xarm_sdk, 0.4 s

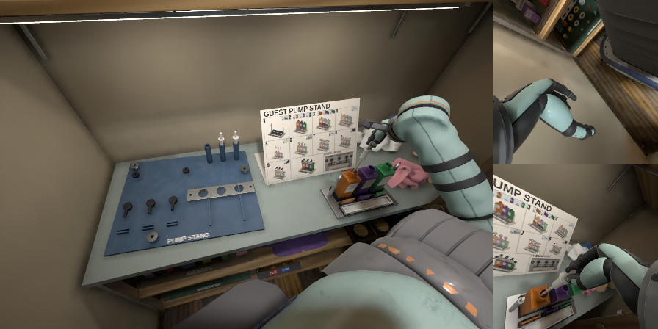R 250 -590 1101, 14 -4 -99, 45 -89 10, 0, tips 13 34 104, 21 46 106, 5 40 104. L 23 325 611, -48 23 -85, -86 5 50, 39, tips 13 -4 104, 12 -75 105, 6 -36 62. Base. Head -31 46. Camera 74 -43 1483, 57 -36 -74, -52 -85 2
right.set_servo_cartesian([250.0, -589.7, 1100.5, 174.0, -6.3, 27.8])
right.set_gripper_position(0)
right.move_thumb(12.6, 33.8, 103.5)
right.move_index(21.0, 46.0, 106.3)
right.move_middle(5.1, 40.0, 103.9)
left.set_servo_cartesian([23.4, 325.4, 611.5, 149.4, 10.3, -99.1])
left.set_gripper_position(412)
left.move_thumb(13.1, -4.0, 104.1)
left.move_index(12.3, -75.1, 105.2)
left.move_middle(5.5, -36.3, 62.1)
base.move(0.0, 0.0, 0.0)
head.move(-31.4, 46.0)

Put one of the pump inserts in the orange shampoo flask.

right.set_servo_cartesian([249.7, -589.7, 1042.7, 174.0, -6.2, 27.8])
right.move_thumb(13.6, 39.6, 101.7)
right.move_index(19.1, 39.8, 104.1)
right.move_middle(5.1, 39.5, 103.7)
left.set_servo_cartesian([23.4, 325.4, 611.5, 149.4, 10.2, -99.1])
left.set_gripper_position(414)
left.move_thumb(13.0, -4.1, 104.1)
left.move_index(12.3, -75.2, 105.2)
base.move(0.0, 0.1, 0.0)
